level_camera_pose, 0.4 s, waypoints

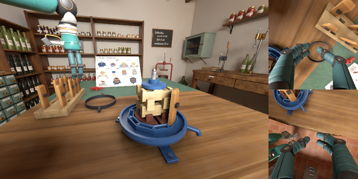R 334 38 121, -23 92 33, 86 3 51, 17, tips 0 -18 146, 12 17 147, -12 17 147. L -244 62 412, -3 100 3, -66 -4 75, 18, tips 0 18 146, 12 -17 146, -12 -17 147. Base. Head 24 17. Camera 242, 0 30 96, 100 0 0
R583510280477592533586503551017t500500500i500500500m500500500 L439516353497600503434496575018t500500500i500500500m500500500 B500500500 E500500

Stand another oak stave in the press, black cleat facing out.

R583510280478592533587503550017t500501500 L424516354496600499400496507018t500499500m500501500 E499500
